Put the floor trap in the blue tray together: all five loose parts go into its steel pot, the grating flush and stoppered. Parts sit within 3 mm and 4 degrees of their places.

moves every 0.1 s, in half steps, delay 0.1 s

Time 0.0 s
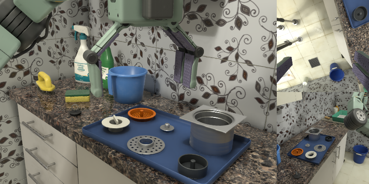C518 R503534341501600501592499540120e441515390

hold
B505500500
B518500500
B534500499
B544500499
B543500499
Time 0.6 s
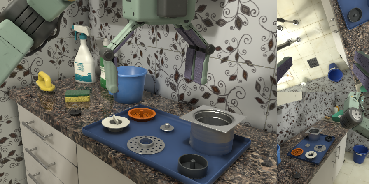C518 R510534347501600501592499540120e446515394

B529500500
hold
hold
hold
hold
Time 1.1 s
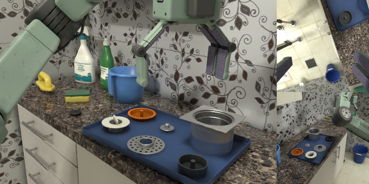C518 R518534353500600501592499540120e456515402

hold
hold
R506506518503500497460
R514518540505500491460
R518534556508500481460
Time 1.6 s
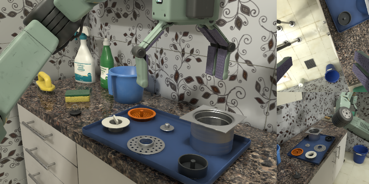C518 R519535355502600502592497540119e455516402

R519548559512502473460e442528527
R520560561514502470460e423522525
R519566559516502471460e430534525
R518566556510502482460e457546524
R519562552504502493460
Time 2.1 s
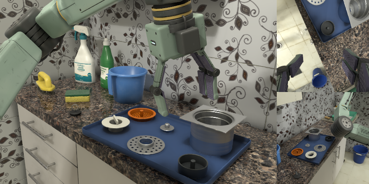C518 R524549370524596513589473537080e442524409

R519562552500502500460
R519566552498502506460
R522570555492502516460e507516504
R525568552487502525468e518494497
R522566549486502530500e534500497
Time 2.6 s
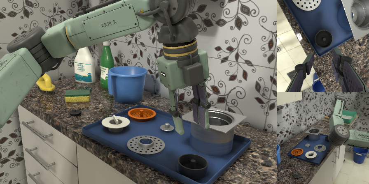C518 R530566384518598509591480536034e440535413

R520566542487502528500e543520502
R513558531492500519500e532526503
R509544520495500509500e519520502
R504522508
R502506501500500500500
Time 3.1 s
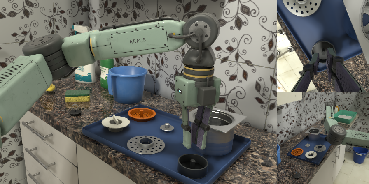C518 R533580393500600500593500536016e447538413

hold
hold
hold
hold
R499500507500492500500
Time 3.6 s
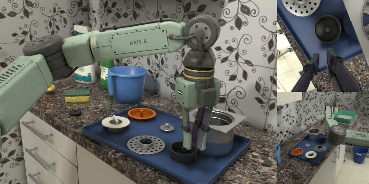C518 R533581393500600500593500536016e447539413

R497502516500484500500
R494504526500474500500
R493504533500468500500
R492504538500464500500
R492504538500462500500e484494500
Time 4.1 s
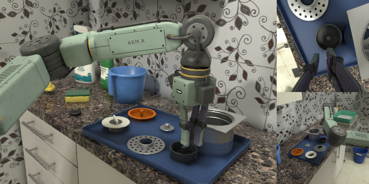C518 R532581398500600500585500553016e446539414

R492502538500464500500e484492500
R493502533500468500500e487494500
R495502525500476500500
R497502516500482500500
R498500509
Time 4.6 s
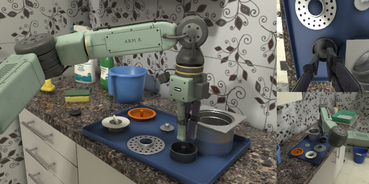C518 R531582406500600499568500574016e442538414

hold
hold
hold
R501516498
R501530498
R500534500
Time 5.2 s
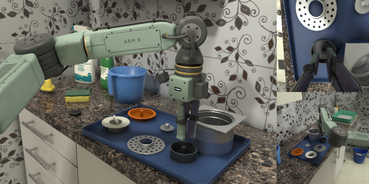C518 R531583407500600500565500576016e442538414

R500528500
R500524500
R500522500
R500520500e497500500
R500518500e497500500
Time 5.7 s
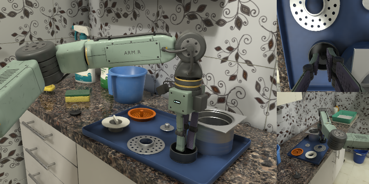C518 R531590407500600500565500576016e442543415

R500510500e497500500
R500506500e502506501
hold
hold
R500500500500500500484
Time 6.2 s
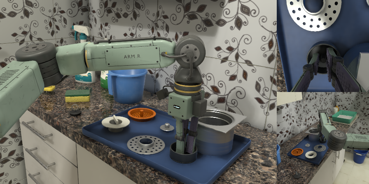C518 R531593407500600500565500576016e441543415

hold
hold
hold
hold
hold
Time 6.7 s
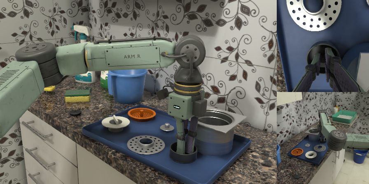C518 R531593407500600500565500576009e441543415

hold
hold
hold
hold
R500480500
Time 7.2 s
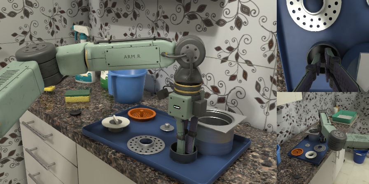C518 R531593407500600500565500576008e441543415

R500460497
R490438484502502501500
R484428472502504501500e492460491
R488420474500508500500e496456489
R503420487500512500500e513460487
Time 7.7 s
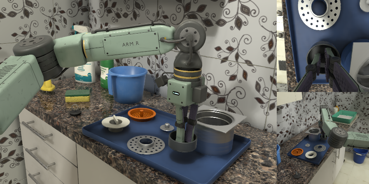C518 R529584405500600500566500576008e441538414

R528420513500514500500e538466485
R553426536500516500500e562470481
R569442557500516500500e577478478
R577464566500518500500e584486476
R573498568501516498500e579502480
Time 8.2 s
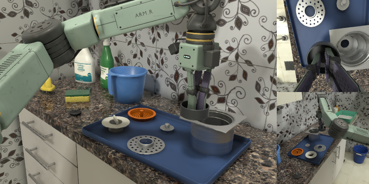C518 R538563409500600499575501566008e452529410

R566526562503514500500e566516482
R544542544504508498500e542522493
R527540527e521518499
R511526515
hold
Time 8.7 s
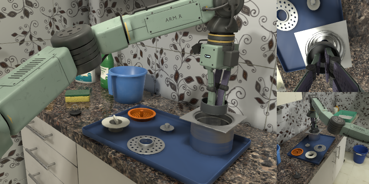C518 R551566421500600500581500559008e466532406

R500502500
hold
R500504500
R500522500
R500542500
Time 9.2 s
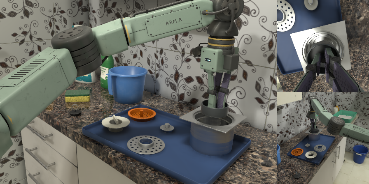C518 R552569422500600500581499559008e466533406

R500556500
R500558500
R500550500
R500538500e495514506
R500530500e495506503
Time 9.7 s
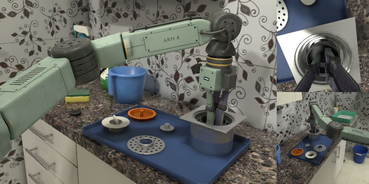C518 R552581422500600500581499559008e465540409

R500526500
R500526500
R500526500
R500528500
R500524500
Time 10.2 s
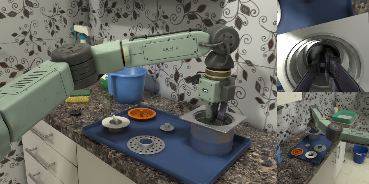C518 R552589422500600500581500559008e464543410

R500514500
R500504500
hold
hold
R500500500500502500510
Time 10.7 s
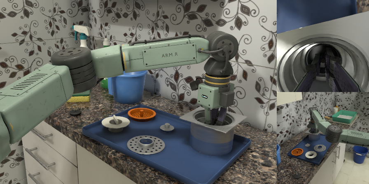C518 R552592422500600500581500559008e463545411

R500500500500502500509
hold
hold
hold
hold
R500482500
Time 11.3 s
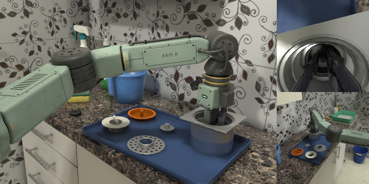C518 R552592422500600500581500558017e463545411

R500460500
R498430499
R494412501504500498500e499452489
R478412505511502493500e464446496
R457426511519504487500
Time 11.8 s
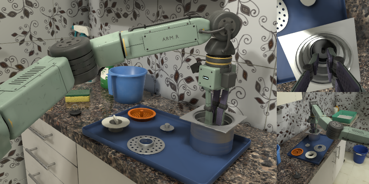C518 R552580422501600501581499558017e464539409

R438444519524508481500
R425462521528510479500
R412480526528512482500
R406492526526512485500e367502504
R401502532518512491500e375510498
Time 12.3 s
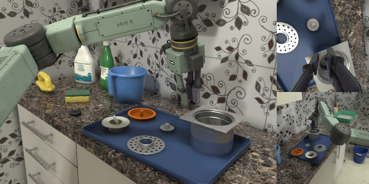C518 R533566428519595524583472548017e438532413

R401506532508512499500e394516493
R413510530502510504500e418520492
R427510526498510506500e435516491
R425512529491510511500
R414512532483510517500
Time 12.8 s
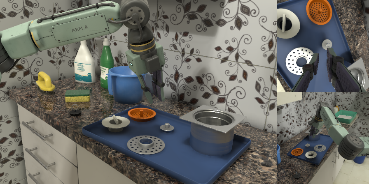C518 R510568435522594527587469537017e412536411

R414516535477510522500
R422520532472512524500e490500497
R425530531472510524500e494480492
R432536529477508522500e494480492
R449538521484504516500e494498498
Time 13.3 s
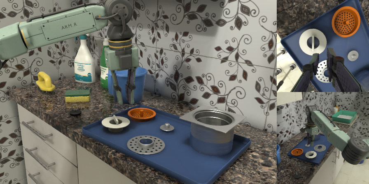C518 R490574444505600505594493533017e405537409

R473536511494502508500e492512501
R489524504
R497508500500500500500
hold
hold
R502516501500502500500
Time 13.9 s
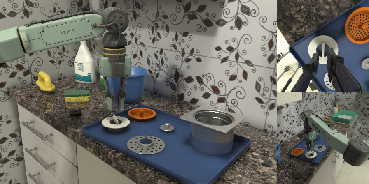C518 R484579446500600500595500532017e404538409

R502532501500504500500
R500538500
R500530500
R500524500
R500520500
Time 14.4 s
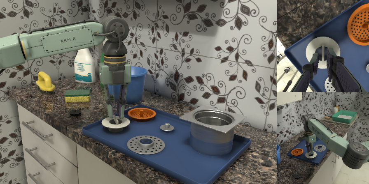C518 R484585446500600500595500530017e403542410

R500512500e498498499
hold
hold
hold
R500500500500500500483
hold
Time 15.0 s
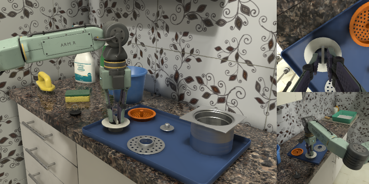C518 R484589446500600500595500530017e403542410

hold
hold
hold
hold
hold
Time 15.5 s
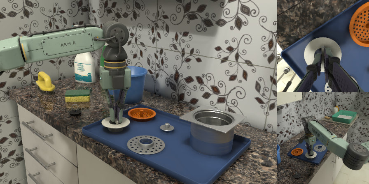C518 R484589446500600500595500530005e403542410

hold
hold
hold
R500480500
R503462497
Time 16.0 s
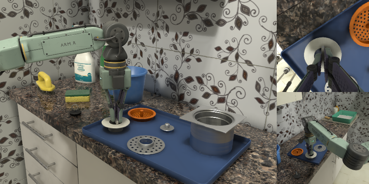C518 R484589446500600500595500530005e403542410

R519446490500502500500
R541442479500504500500
R564440467500508500500e556460507
R580442457500514500500e565460507
R589444454500518500500e577464507
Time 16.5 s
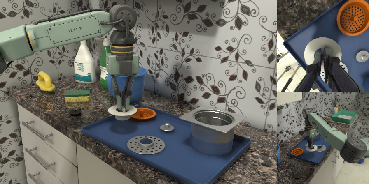C518 R492576442500600500596500527005e409536411

R595448454500518500500e586470506
R597452455500518500500e590472501
R598454456500518500500e593474497
R600460461500518500500e597478492
R603464463501520498500e603482489
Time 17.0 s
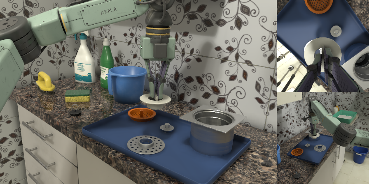C518 R516563430500600500599500511005e432528411

R607474471501520498500e608488482
R607484480501518498500e610494477
R605506486501516498500e606504476
R592528493501512498500e586514477
R562540497501508498500
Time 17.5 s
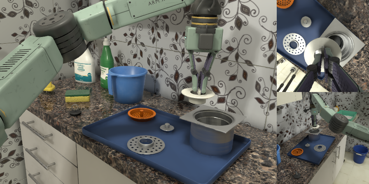C518 R541556423499600500600501496005e460525406

R534540500
R512526502
hold
hold
hold
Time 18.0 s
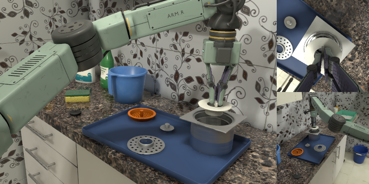C518 R552564422500600500600500491005e467529405

R500522500
R502544501
R502560501
R500558500e489524514
R497548500e488518511
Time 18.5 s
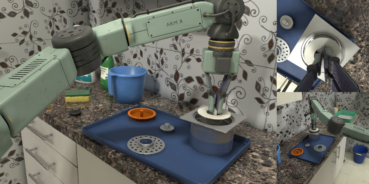C518 R552572423500600500600500491005e466533407

R500536500e492514506
R500530500
R500528500
R500526500
R500524500
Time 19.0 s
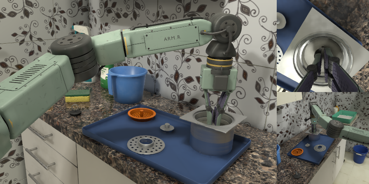C518 R552581423500600500600500491005e464537409

R500514500
hold
hold
R500500500500500500516
hold
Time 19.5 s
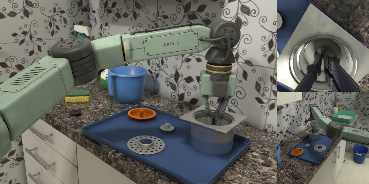C518 R552585423500600500600500491005e464539409

hold
hold
hold
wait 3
R500480500
R499460502
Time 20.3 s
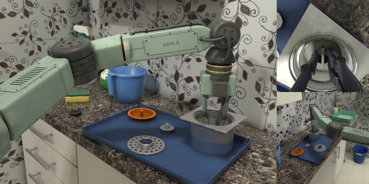C518 R552585422500600500600500491022e464539409

R492436506501502498500e499464492
R482430516505504497500e484458494
R462436534514508493500e451462503
R441454550522514489500e418474515
R424472564527518486500e390484521
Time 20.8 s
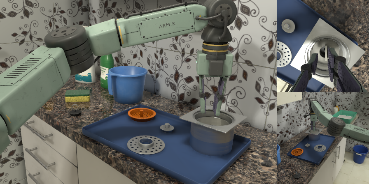C518 R548571426503600505599498488022e460532408

R414490569530520486500e378494519
R420504566526518490500e389506512
R428508562522516492500e401512507
R433510559521516494500e412514503
R432514558521516497500e416514498
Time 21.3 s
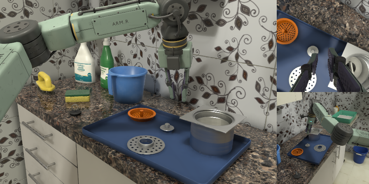C518 R529568443516595526595492471022e432531412

R425518565523516498500e414518494
R417524572521518499500e411528492
R420534569520516501500e420534491
R429544564517514501500e431534490
R450546545512510502500
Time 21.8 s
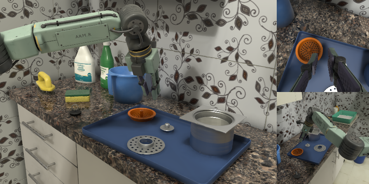C518 R509573459523588541590497456022e410537411

R474540522
R491524508
hold
hold
R501500498
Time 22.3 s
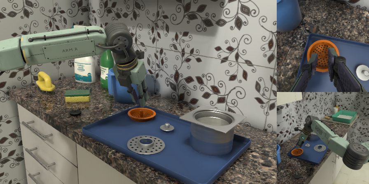C518 R502581466524586544588500452022e403542410

R502502501
R505512509
R509522518
R509532518
R505532512
R503528505
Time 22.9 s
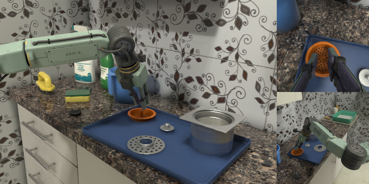C518 R503585469524587544588500452022e404544411

R502522501
R501520498
R500518500
R500512500
hold
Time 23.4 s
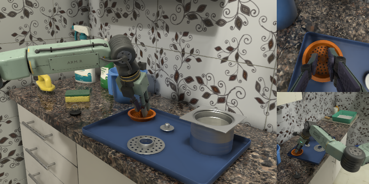C518 R504592469524586544588500452022e405548412

hold
hold
R500500500500500500478
hold
hold
hold
